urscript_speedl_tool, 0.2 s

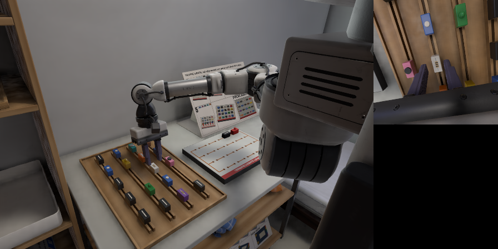R -102 456 644, 12 98 -15, -78 0 -62, 32. Base. Camera 522, 1 45 89, 100 -2 0

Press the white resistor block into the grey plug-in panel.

speedl(in_tool([-0.002, 0.004, 0.005, 0.02, 0.01, -0.02]), a=5)
rq_move(181)
set_base([0.000, 0.000, 0.00])
